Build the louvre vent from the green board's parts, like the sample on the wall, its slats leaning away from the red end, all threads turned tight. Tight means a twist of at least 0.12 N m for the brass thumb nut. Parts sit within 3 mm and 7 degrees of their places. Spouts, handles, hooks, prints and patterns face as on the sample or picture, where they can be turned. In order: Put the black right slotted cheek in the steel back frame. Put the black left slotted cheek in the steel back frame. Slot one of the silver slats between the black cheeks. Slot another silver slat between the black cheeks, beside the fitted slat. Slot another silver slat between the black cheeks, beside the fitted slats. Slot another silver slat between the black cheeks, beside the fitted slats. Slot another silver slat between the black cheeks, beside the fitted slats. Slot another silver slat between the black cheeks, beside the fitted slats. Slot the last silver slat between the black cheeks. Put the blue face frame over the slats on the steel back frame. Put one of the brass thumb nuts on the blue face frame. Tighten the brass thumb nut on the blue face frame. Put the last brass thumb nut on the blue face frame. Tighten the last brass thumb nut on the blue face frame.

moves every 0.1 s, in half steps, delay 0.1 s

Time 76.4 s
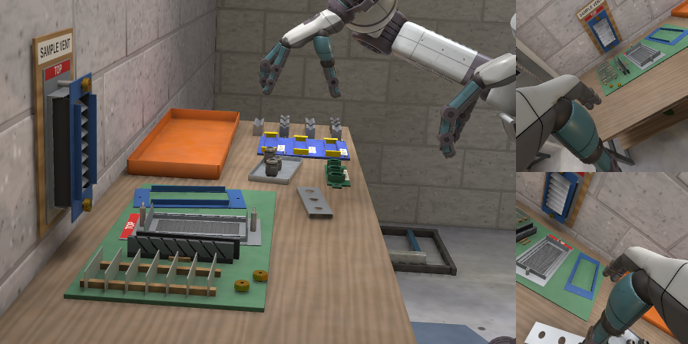C516 R527564650499600500400499502119t521486652i530630654m506630655e582540757 L591561517500600500600500498119t521514652i530370654m506370654e690581469

hold
L490504505t500497501i500503501m500504500
L474508512t500493501i500507501m500507500
L450516520500498500500t500490501i500510501m500510500
L428522528t500489500i500510500m500511500
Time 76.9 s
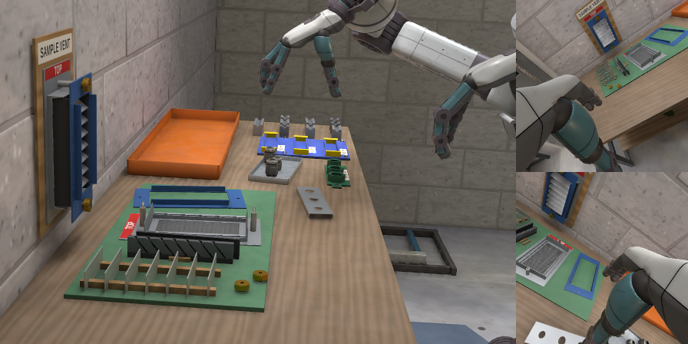C516 R527564650499600500400499502119t521486652i530630654m506630655e582540757 L585563519500600500600500499109t522507653i530378655m506377654e686579469

L412528534500498500500t500490500i500510500m500511500
L403530538t500490500i500510500m500511500
L401530541500498500500t500489500i500510500m500511500
L401530541500496503500t500489500i500510500m500511500
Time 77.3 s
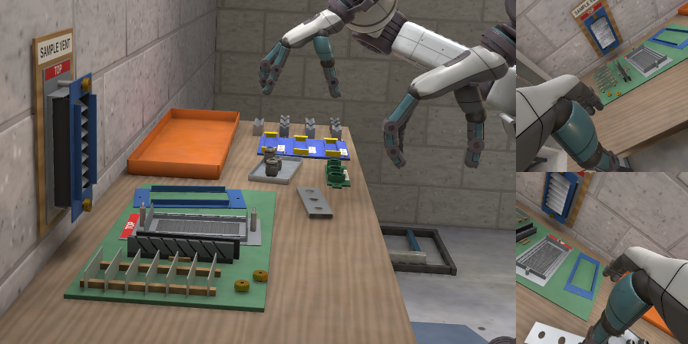C516 R527564650499600500400499502119t521486652i530630654m506630655e582540757 L565569527501600500600499500082t522494653i530391655m506391654e670573468

L399532540t500489500i500511500m500511500
L399532540500498503500t500489500i500511500m500511500
L399530540t500490500i500511500m500511500e412482513
L399530540500498503500t500491500i500511500m500511500
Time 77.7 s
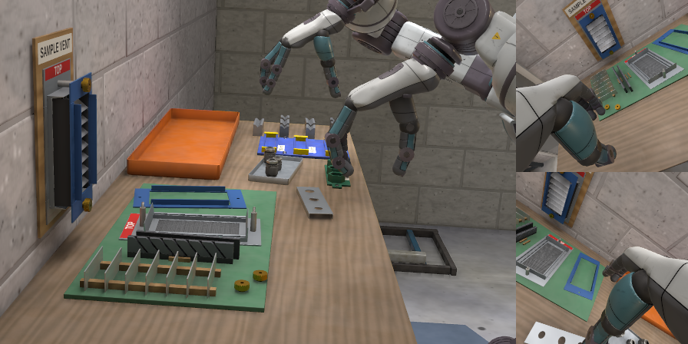C516 R527564650499600500400499502119t521486652i530630654m506630655e582540757 L543575535501600500600499502055t522480653i530405655m506405654e652567471

L398534541499496502500t500491500i500511500m500511500
L398532541t500491500i500511500m500511500
L401530541500498503500t500490500i500506500m500506500
L399530540500498503500t500490500i500507500m500505500e416494533
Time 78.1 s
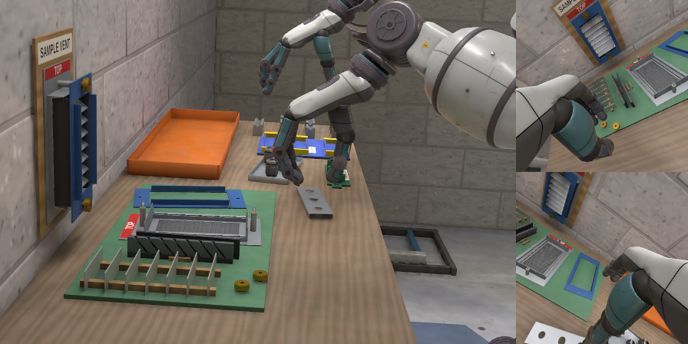C516 R527564650499600500400499502119t521486652i530630654m506630655e582540757 L521582544501600500600499504031t522470653i530418655m506418655e633564476

L399530540500496503500t500498499i500505499e415498537
L399530540t501488496i500513496m500507498e416498541
L399530540500498503500t500499500i500501500m500502500e418496545
L399530540500498503500t499499501e421500548
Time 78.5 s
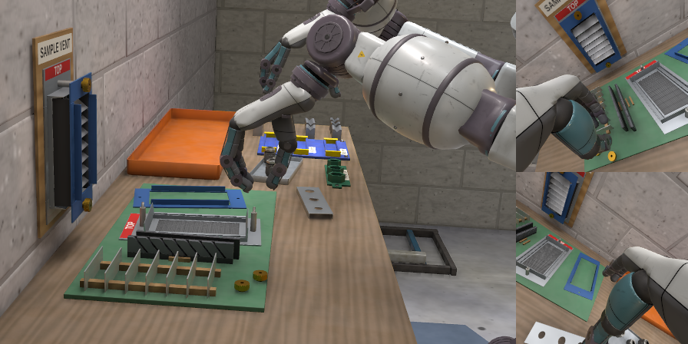C516 R527565650499600500400499502119t521486652i530630654m506630655e582540757 L497590553501600500600499506016t522461652i530425654m506423654e614563485

L399530540500496503500t499505502i500496502m500499501e419504554
L399530540t501490498i500506498m500504499
L399530540t500499500i500499500m500499500
L398530538499498504500m500499500e425506565
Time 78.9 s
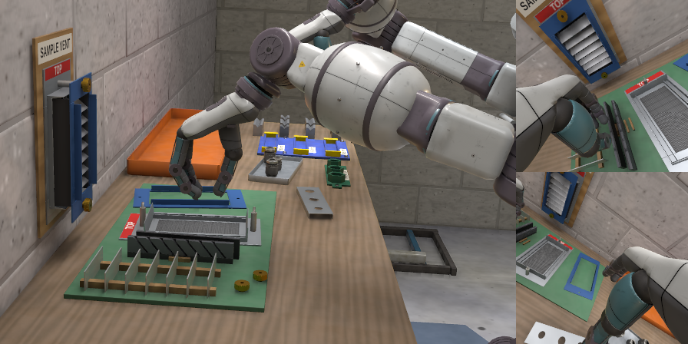C516 R527564650499600500400499502119t521486652i530630654m506630655e582540757 L478595561501600501600499507012t522458652i530426653m506424654e597563498

L409530535497496503500
L424532526
L442532518500498503500
L455536509
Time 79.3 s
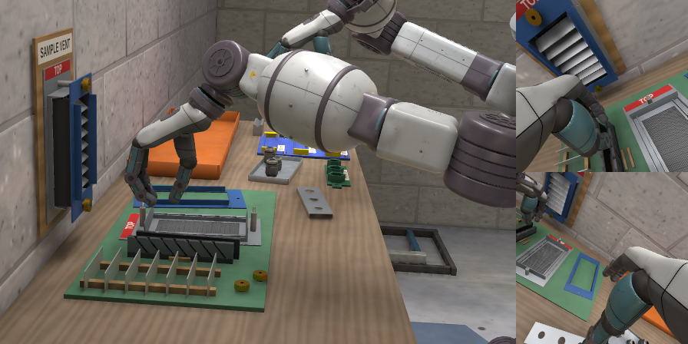C516 R527565650499600500400499502119t521486652i530630654m506630655e582540757 L461603567501600500600499509019t521462653i530422655m506422654e585565510

L465536504
L472534502e488524514
L483524501e493516508
Le499506502
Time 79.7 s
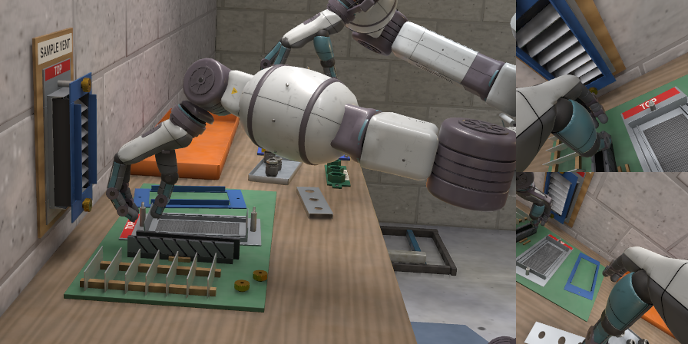C516 R527564650499600500400499502119t521486652i530630654m506630655e582540757 L455610568501600500600499509019t521462653i530422655m506422654e581568513

hold
hold
L500502500
L495514503
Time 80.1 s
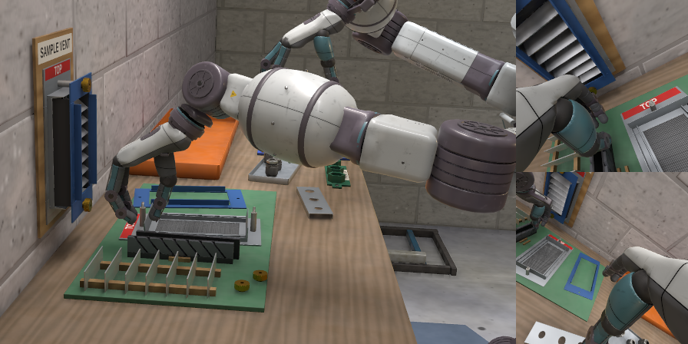C516 R527564650499600500400499502119t521486652i530630654m506630655e582540757 L455610568500600500600500509019t521462653i530422655m506422654e582568513

L492528506
L493536505
L499538502
L506528500e507496492
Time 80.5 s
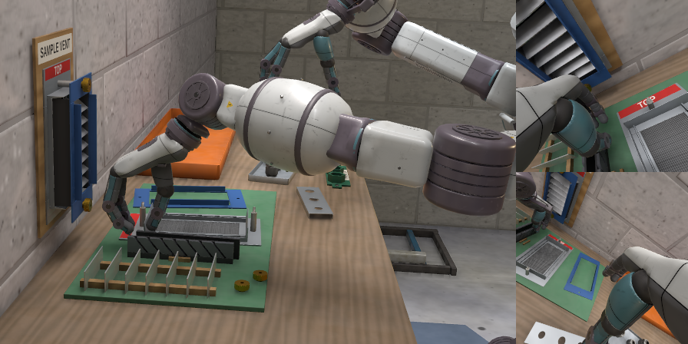C516 R527565650499600500400499502119t521486652i530630654m506630655e582540757 L454618569500600500600500509019t521462653i530422655m506422654e581571514

L513518498e511486488
L515504498
L521500497
L527500497
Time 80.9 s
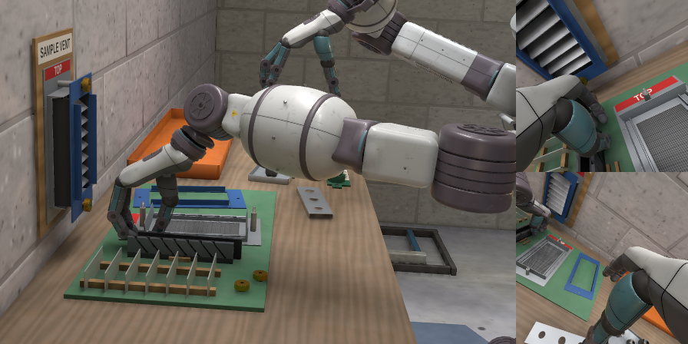C516 R527564650499600500400499502119t521486652i530630654m506630655e582540757 L457619568500600500600500509019t521462653i530422655m506422654e583569511

L534502498
L538500496500500500500
L538500496
L537500497
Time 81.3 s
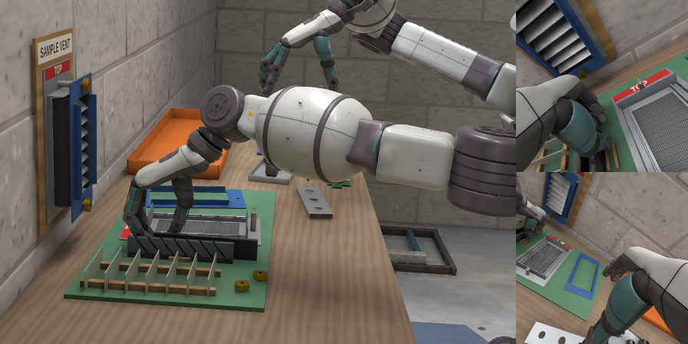C516 R527564650499600500400499502119t521486652i530630654m506630655e582540757 L465619567499600500600501510019t521462653i530422655m506422654e588568506

L537500497e524506476
L536500495
L536500495
L538500496
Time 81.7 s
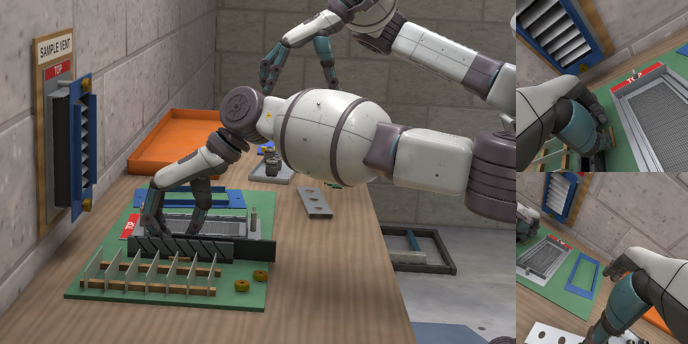C516 R527564650499600500400499502119t521486652i530630654m506630655e582540757 L474619566499600500600501510019t521462653i530422655m506422654e593568500

L537500497
L534500498
L530500497
L517500499
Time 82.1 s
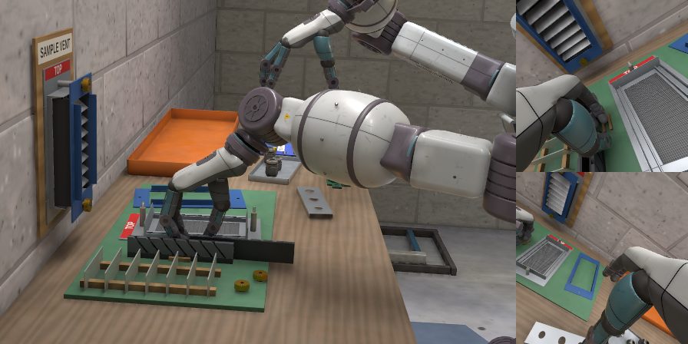C516 R527564650499600500400499502119t521486652i530630654m506630655e582540757 L481619566499600500600501509019t521462653i530422655m506422654e598568496

L506500500
hold
hold
L494490500
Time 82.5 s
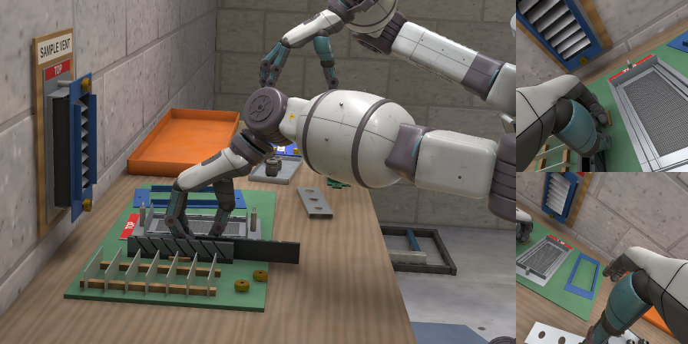C516 R527564650499600500400499502119t521486652i530630654m506630655e582540757 L481619566500600500600500509019t521462653i530422655m506422654e599568496

L490478499e492500506
L492454501
L498440499500496500500
L508440499499482502500
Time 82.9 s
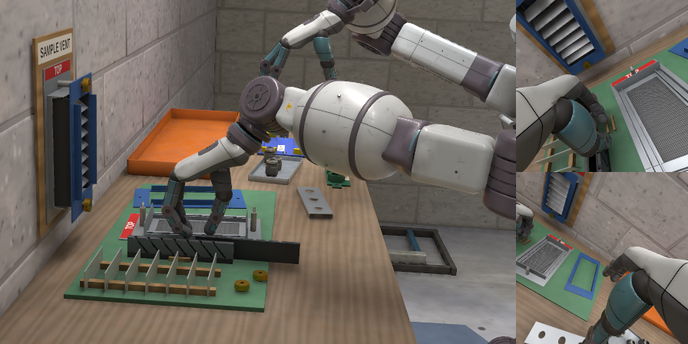C516 R527565650499600500400499502119t521486652i530630654m506630655e582540757 L479610566499600500599501511019t521462653i530422655m506422654e598565497

L520464496499468502500
Re498500499 L524482494500462500500e496490505
L522494493498462499500e496494505
L522498493497462500500e493492508
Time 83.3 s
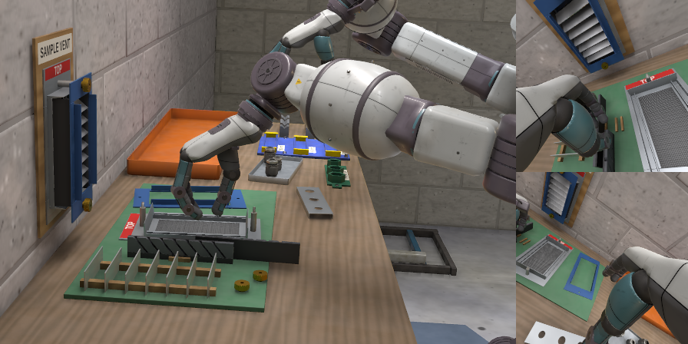C516 R527564650499600500400499502119t521486652i530630654m506630655e582540757 L485605564499600500592501539019t521462653i530422655m506422654e597562498

L524502494497462500500e488496511
Re502500501 L524500494497462500500
L524502494498462499500
L521494494498462499500
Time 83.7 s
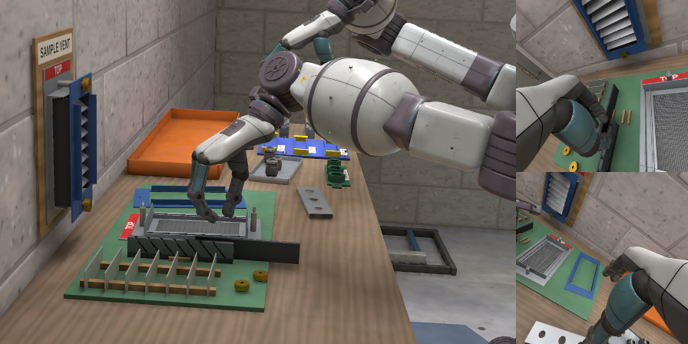C516 R527564650499600500400499502119t521486652i530630654m506630655e582540757 L489604563498600499580502561019t521462653i530422655m506422654e595560500

L525500493498462499500
L524500494497462500500
Re500500500 L524500494497462500500e487474518
L524500494498462499500e489454522
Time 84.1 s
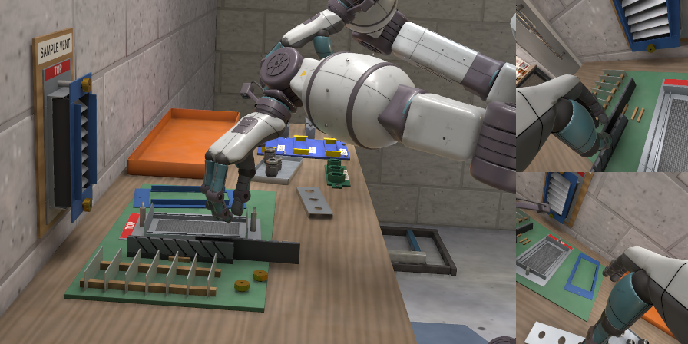C516 R527564650499600500400499502119t521486652i530630654m506630655e582540757 L494604562498600498559503581019t521462653i530422655m506422654e593557502

L524498494498462499500e489446525
L524500494498460499500e492446525
L524504494498462499500e492444527
L521508494498466499500e493452526
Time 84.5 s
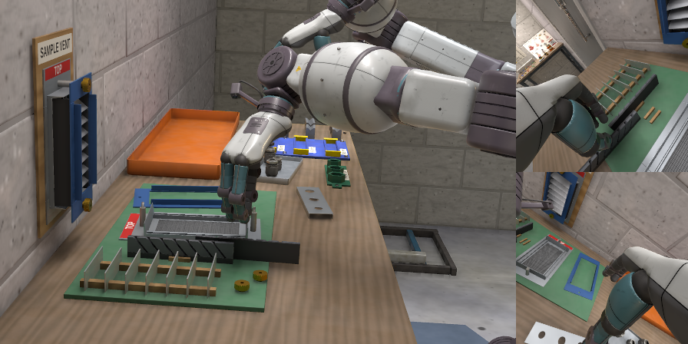C516 R527565650500600500400500502119t521486652i530630654m506630655e582540757 L500604560499600497534503594019t521462653i530422655m506422654e592546507

L518508495498470499500e494462522
L515514495498476499500e493478518
L511516496498480499500e493484515
L510524498498486499500e494486513
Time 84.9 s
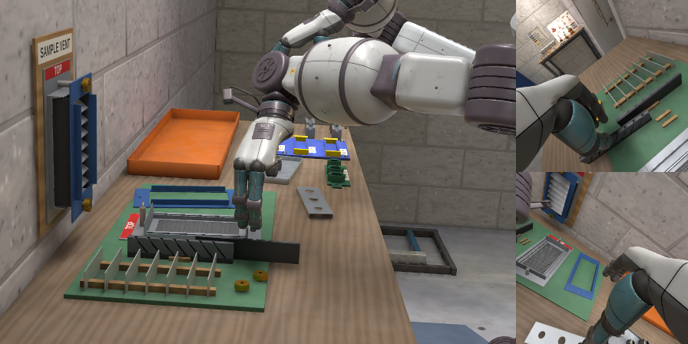C516 R527564650499600500400499502119t521486652i530630654m506630655e582540757 L503607559499600496514504599019t521462653i530422655m506422654e591540511

L507526498500490500500e495494509
L504518498500494500500e497500503
hold
hold
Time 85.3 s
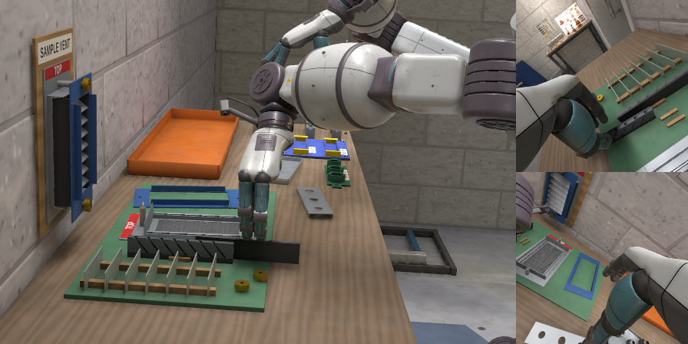C516 R527564650499600500400499502119t521486652i530630654m506630655e582540757 L504610559499600496510504599019t521462653i530422655m506422654e590539512

hold
L499516504
L496530507
L498536506
L499532502
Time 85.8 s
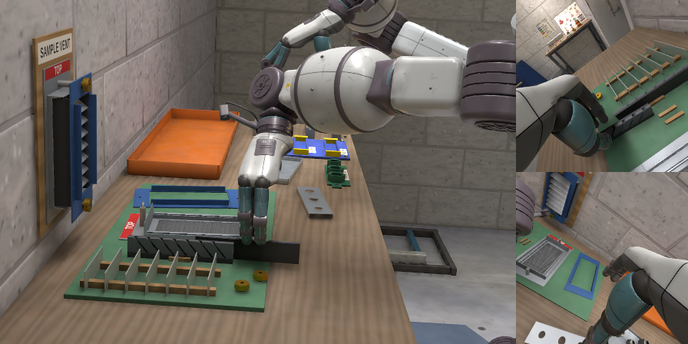C516 R527564650499600500400499502119t521486652i530630654m506630655e582540757 L503615560499600496510504599019t521462653i530422655m506422654e588541513

L500520500
hold
hold
Lt500497500i500504500m500503500
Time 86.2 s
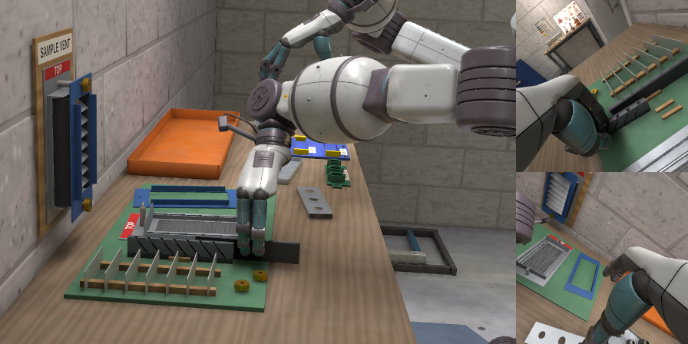C516 R527564650499600500400499502119t521486652i530630654m506630655e582540757 L503618560499600496510504599019t521462653i530422655m506422654e588541513

Lt500496500i500505500m500505500
Lt500496500i500506500
Lt500496500i500506500m500505500
Lt500497500i500506500m500505500
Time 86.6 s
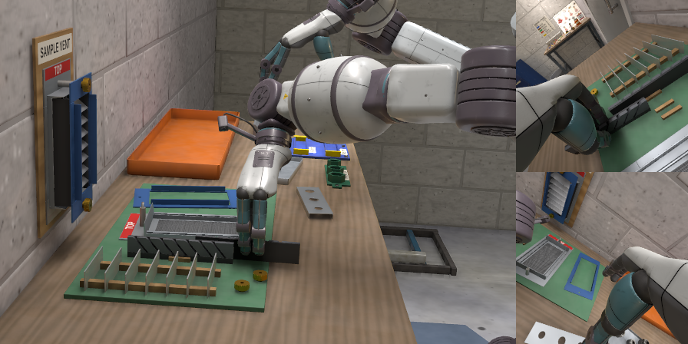C516 R527564650499600500400499502119t521486652i530630654m506630655e582540757 L503618560499600496510504599009t522457653i530428655m506427654e588541513

Lt500496500i500506500m500505500
Lt500501500i500501499m500505500
L500502500t500497499i500504498m500501499
Lt501489496i500508497m500502498
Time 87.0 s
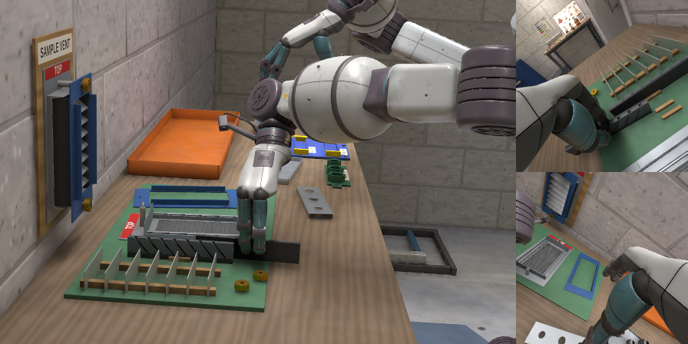C516 R527564650499600500400499502119t521486652i530630654m506630655e582540757 L503618560499600496510504599007t521458653i530431655m506431655e588541513

Lt502481494i500512496m500503497
Lt502480494i499513496m500505498
hold
Lt502482494i499512495
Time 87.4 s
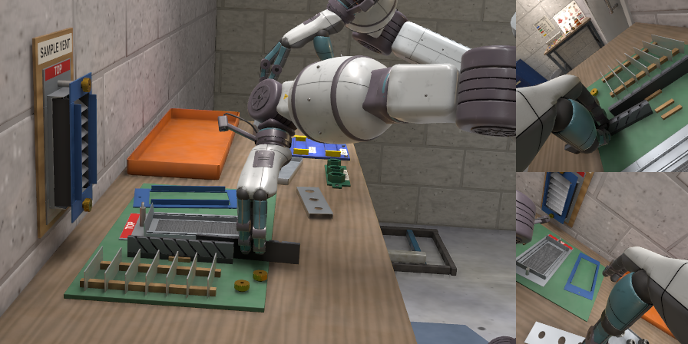C516 R527564650499600500400499502119t521486652i530630654m506630655e582540757 L503618560499600496510504599004t521456653i529432655m506431654e588541513

Lm501506497
hold
L500490500
L500472500
L500446500
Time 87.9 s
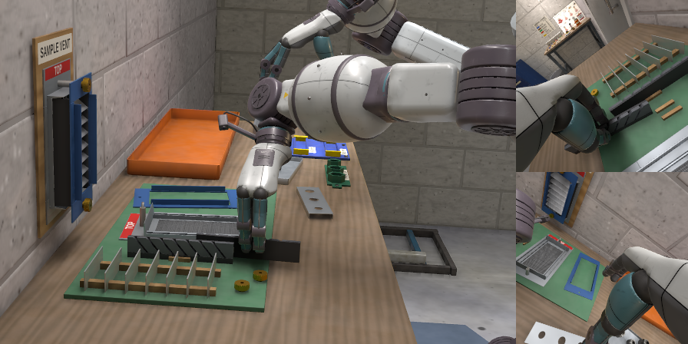C516 R527565650499600500400499502119t521486652i530630654m506630655e582540757 L503614560499600496510504599004t521456653i530432655m506431654e588540513

L500422500e513470501
L498422506499510502500e514472499
L494446513500524500500e514484493
L490472518501534498500
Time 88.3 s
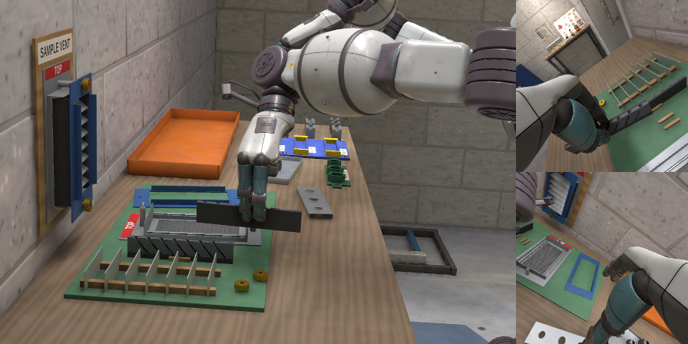C516 R527564650499600500400499502119t521486652i530630654m506630655e582540757 L503600562499600496522504597004t521456653i530432655m506431654e591535512

L486490519501538498500
L487498521500540500500
L490500521500538500500
L490500521503538500500
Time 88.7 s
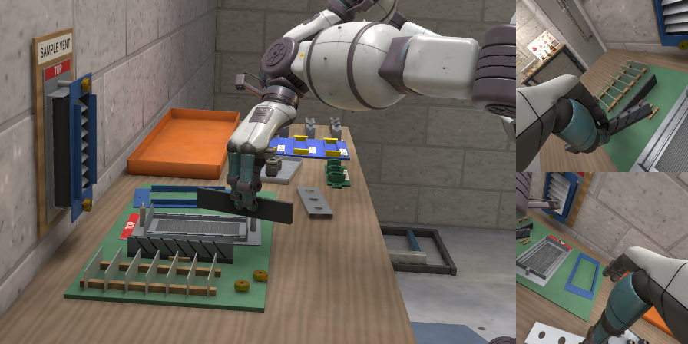C516 R527564650499600500400499502119t521486652i530630654m506630655e582540757 L500600566499600496549504587004t521456653i530432655m506431654e594534510

L487500521503538500500
L487500521503538500500
L490500521503538500500
L490500521503538500500e513516479
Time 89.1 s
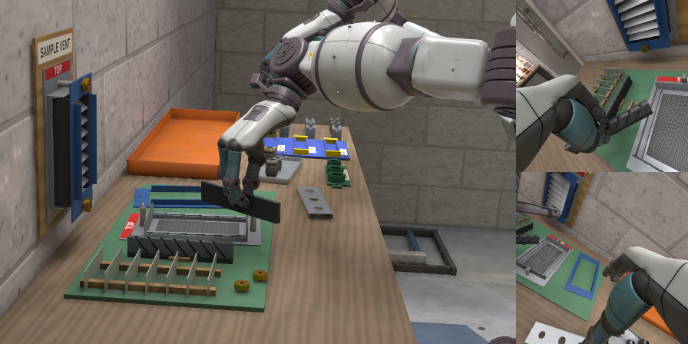C516 R527564650499600500400499502119t521486652i530630654m506630655e582540757 L497600571499600497572502569004t521456653i530432655m506431654e596535507

L489500519502538501500
L489500519503538500500
L489500519503540500500
L487500521503540500500
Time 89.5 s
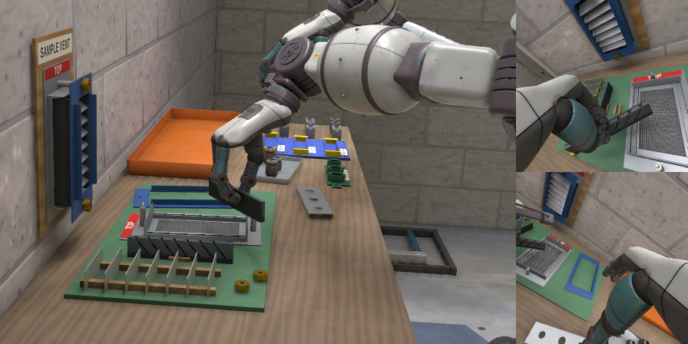C516 R527564650499600500400499502119t521486652i530630654m506630655e582540757 L494600575499600498589502545004t521456653i530432655m506431654e599537504

L489500522503538500500
L490500521503538500500
L489500519503538500500e505518488
L487500521503538500500e505518488
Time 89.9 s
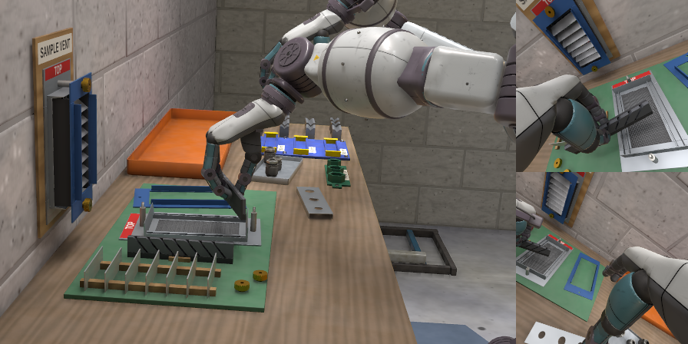C516 R527564650499600500400499502119t521486652i530630654m506630655e582540757 L492600579499600499598501522004t521456653i530432655m506431654e600540502

L487500521503538500500e501516493
L487500521503538500500e502516491
L489500519503538500500
L491500513503528500500
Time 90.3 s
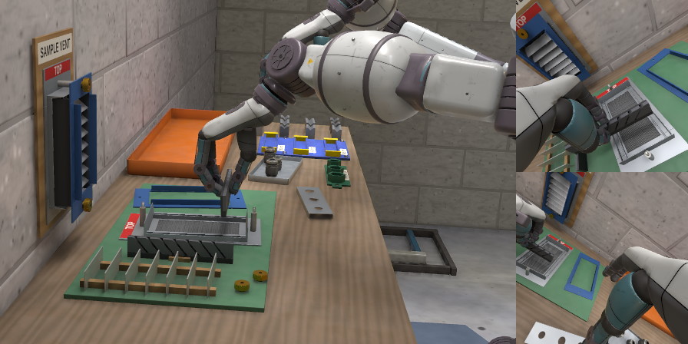C516 R527564650499600500400499502119t521486652i530630654m506630655e582540757 L490600584500600500600500493004t521456653i530432655m506431654e599543501

L495500506502514501500
hold
hold
L496498510503514500500
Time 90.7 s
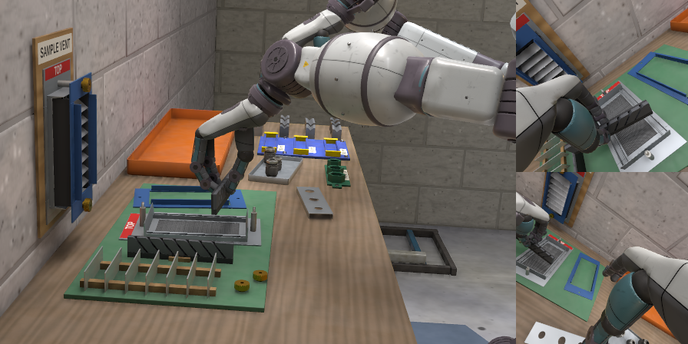C516 R527564650499600500400499502119t521486652i530630654m506630655e582540757 L489600585499600500599501485004t521456653i530432655m506431654e599543501

L491498519503532500500
L487500521500538500500
L486500519500538500500
L487500521502538501500e485524505
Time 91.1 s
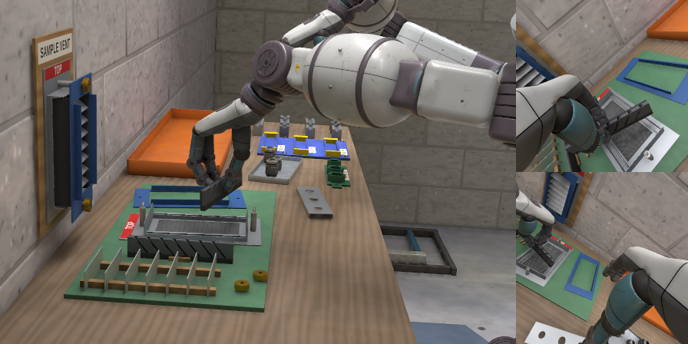C516 R527564650499600500400499502119t521486652i530630654m506630655e582540757 L487600589500600500592500461004t521456653i530432655m506431654e597545502

L489500519504538501500t503482494
L489500519503538500500
L487500521502538501500
L487500521502538501500
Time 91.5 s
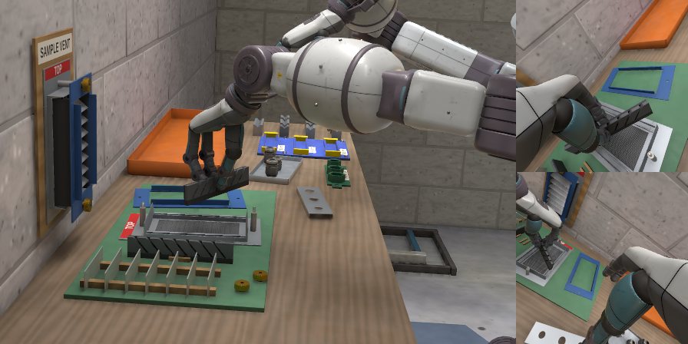C516 R527564650499600500400499502119t521486652i530630654m506630655e582540757 L484600594499600502575502434004t521456653i530432655m506431654e593550504

L489500519502538501500
L487498521502538501500
L487500521502538501500
L487500521500538500500
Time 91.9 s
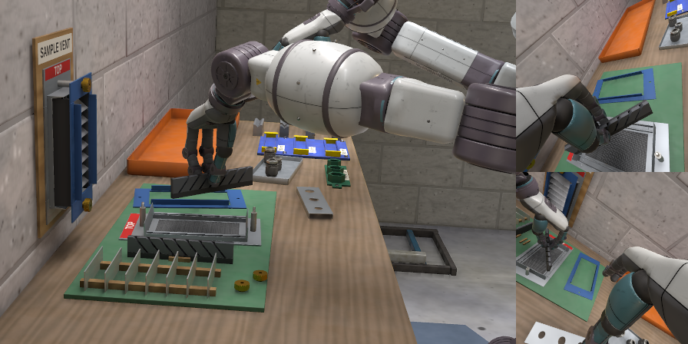C516 R527564650499600500400499502119t521486652i530630654m506630655e582540757 L481600598499600503556503417004t521456653i530432655m506431654e587554510

Re500500500 L489500519500538500500e464526535
L487500521502538501500
L486502519502538501500
L487500521500538500500
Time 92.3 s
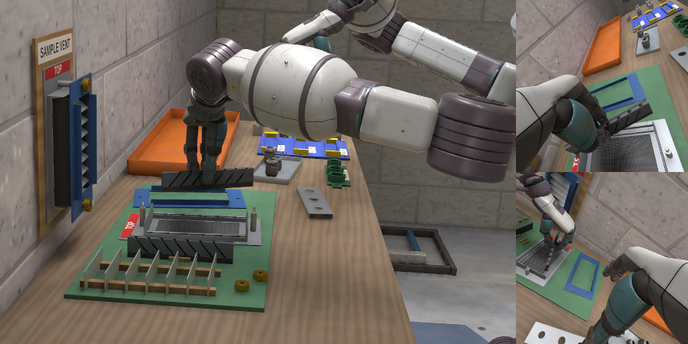C516 R527564650499600500400499502119t521486652i530630654m506630655e582540757 L479600602499600504530504405004t521456653i530432655m506431654e579559518

L487502521500536500500
L489504519500532500500
L491510513500528500500
L494520510500520500500
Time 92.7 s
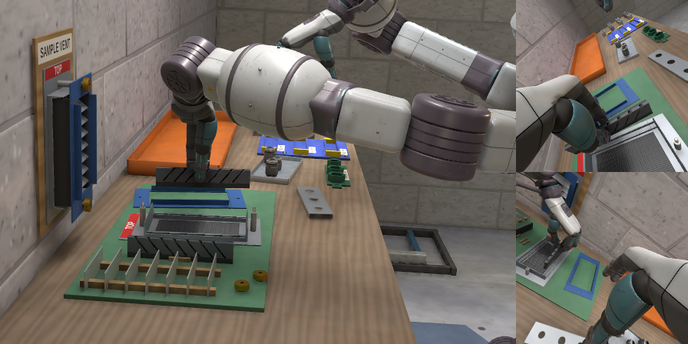C516 R527564650499600500400499502119t521486652i530630654m506630655e582540757 L476601607500600505503505400004t521456653i530432655m506431654e572562528

L496530507500514500500
L499536504
L499536502
L500522500
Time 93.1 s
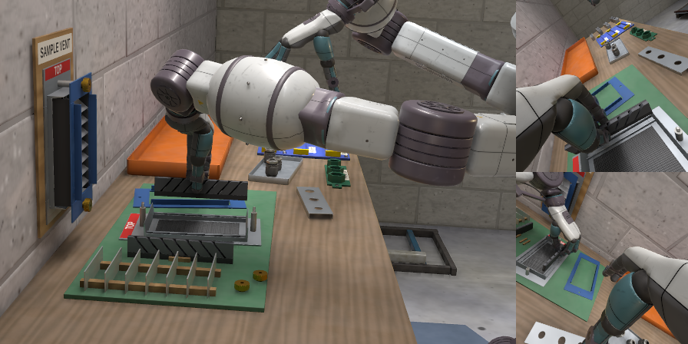C516 R527564650499600500400499502119t521486652i530630654m506630655e582540757 L476609608501600505499505400004t521456653i530432655m506431654e570565530

hold
hold
hold
L499502502
L499506504500496500500
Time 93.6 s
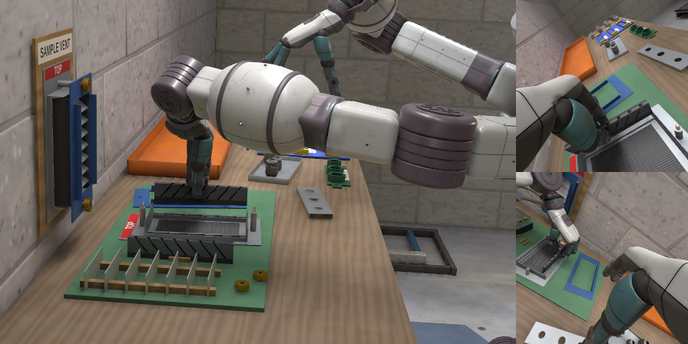C516 R527564650499600500400499502119t521486652i530630654m506630655e582540757 L476609608501600505499505400004t521456653i530432655m506431654e570566530

L499506504
L499506504500496500500
L500508506
L500510503500498500500
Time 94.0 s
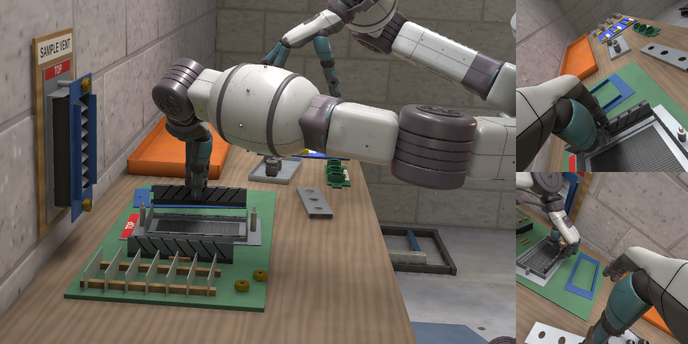C516 R527564650499600500400499502119t521486652i530630654m506630655e582540757 L476611609501600505502505400004t521456653i530432655m506431654e571566530

L500510500
L500510500
L500512500
L500512500
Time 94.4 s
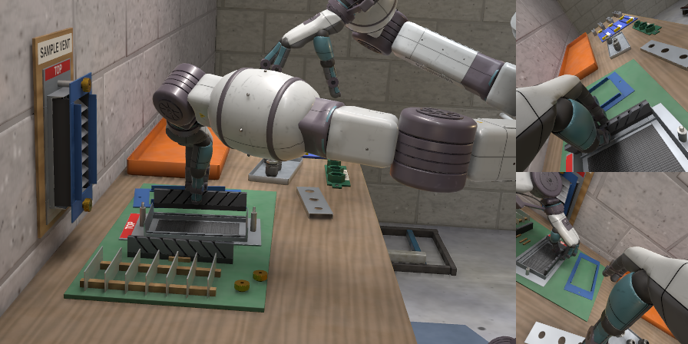C516 R527564650499600500400499502119t521486652i530630654m506630655e582540757 L476613609501600505502505400004t521456653i530432655m506431654e571567529

L500512500
L500510500
L500510500
L500510500
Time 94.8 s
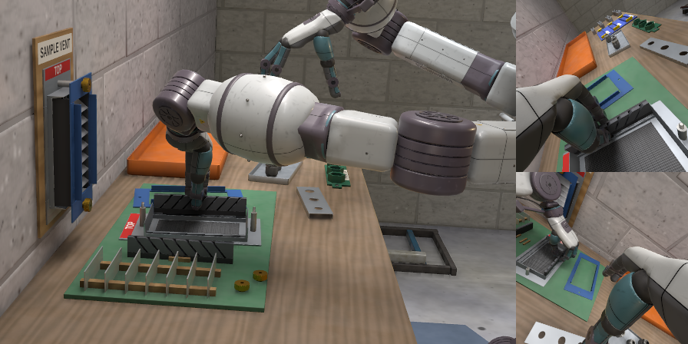C516 R527564650499600500400499502119t521486652i530630654m506630655e582540757 L476616609501600505502505400004t521456653i530432655m506431654e571568529

L500510500
L500510500
L500508500
hold
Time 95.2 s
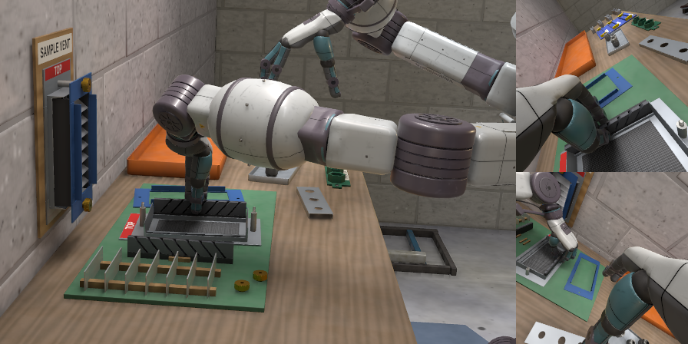C516 R527564650499600500400499502119t521486652i530630654m506630655e582540757 L476618609501600505502505400004t521456653i530432655m506431654e571569529

hold
Lt504481494i500512496
hold
L500502500t502491497i500506498m500503499
Lt499500500i499500500m500501500
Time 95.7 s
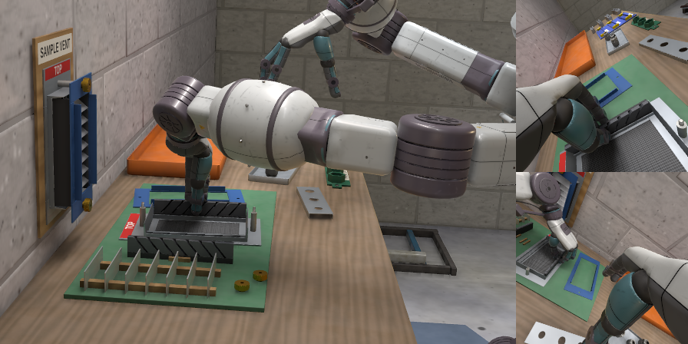C516 R527564650499600500400499502119t521486652i530630654m506630655e582540757 L476618609501600505502505400004t522456653i531431655m506431654e571569529

Lt499501500m500499500
Li499499500
Lt500500499m500499500
Lt500501500i500499500m500498500
L500500500t500505500i500495499m500494500
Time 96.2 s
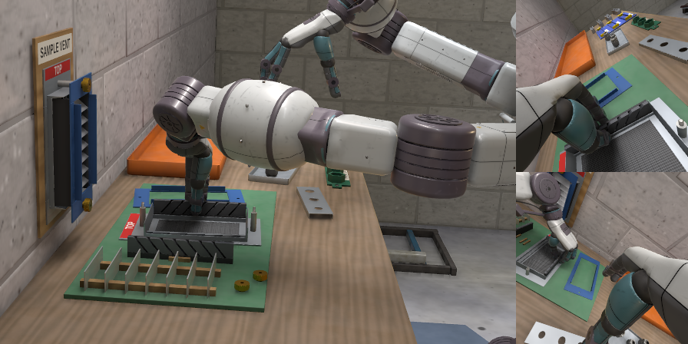C516 R527564650499600500400499502119t521486652i530630654m506630655e582540757 L476618609501600505502505400008t521458653i529430655m506429654e571569529

Lt500507500i501490499m500493500
Lt500505500i500492499
Lt500501500i500496500
hold
